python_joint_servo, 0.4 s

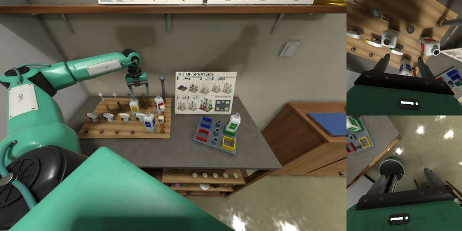R joints -9 129 26 112 131 -87 33, 451 -366 1293, 0 0 -100, 0 -100 0, 110. L joints 102 75 -101 98 -87 90 -116, 543 503 1071, 0 0 -100, 66 -75 0, 80. Torso joints 695. Base. Head 29 46. Camera 125 40 1487, 61 34 -72, 49 -87 0
right.servo_j([-0.155, 2.258, 0.447, 1.948, 2.284, -1.516, 0.570])
right.gripper.move(0.110)
left.servo_j([1.784, 1.307, -1.763, 1.718, -1.512, 1.572, -2.020])
left.gripper.move(0.080)
torso.move(0.695)
base.move(0.000, 0.000, 0.000)
head.move(0.508, 0.799)

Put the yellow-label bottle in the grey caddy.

right.servo_j([-0.158, 2.258, 0.446, 1.949, 2.282, -1.513, 0.571])
left.servo_j([1.791, 1.391, -1.798, 1.647, -1.533, 1.561, -2.284])
torso.move(0.696)
